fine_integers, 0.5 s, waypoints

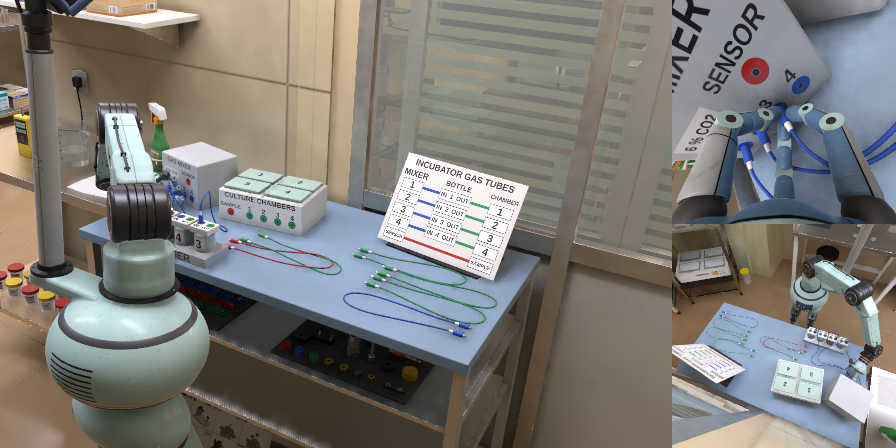R 579 422 38, 83 -31 -46, -51 -7 -86, 7, tips 0 -11 143, 9 6 145, -10 7 145. Base. Camera -963 -968 897, 80 43 -42, 49 -87 5
57949,42167,3766,-15602,17408,-12501,697,0,-1100,14328,913,611,14542,-1047,676,14536,0,0,0

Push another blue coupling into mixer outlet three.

57861,42092,3665,-15565,17440,-12535,0,0,-110,13835,-984,-600,13245,943,-535,13245,6,7,-3
